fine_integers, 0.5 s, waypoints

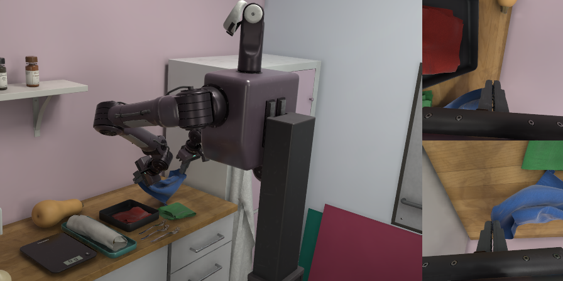R 554 -273 1012, 42 -5 -91, 1 100 -5, 2. L 573 -22 1026, 77 -9 -64, 64 4 77, 2. Base. Camera -739 1156 1708, 60 -75 -27, -77 -64 6
55444,-27321,101213,32,27049,-684,213,57338,-2242,102584,16758,16603,6891,176,0,0,0

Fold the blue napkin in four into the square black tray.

55821,-26837,102054,139,26865,-738,303,57786,-464,101325,16762,16590,6893,264,0,-2,-2
